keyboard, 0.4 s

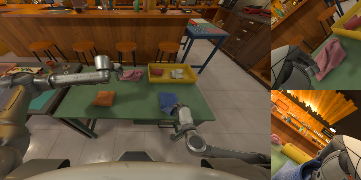R 259 533 296, 1 68 73, 1 -73 68, 1, tips 17 39 135, 26 55 136, 7 57 137, -11 51 132. L -121 467 527, 3 100 9, -26 10 -96, 42, tips 14 -22 134, 25 -80 135, 7 -80 135, -11 -80 131. Base. Head 0 50. Camera 1414, 0 77 64, 100 0 0

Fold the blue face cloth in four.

R> d1 r10 w26 k14 x1
